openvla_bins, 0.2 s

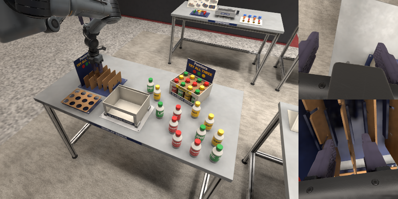R -364 -208 1264, -1 72 69, 90 30 -30, 44. L -494 -606 1429, 3 69 72, 92 25 -28, 94. Base. Camera 826, 1 -73 -68

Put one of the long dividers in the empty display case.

128 138 137 126 128 128 11 128 128 128 128 128 128 255 128 128 128
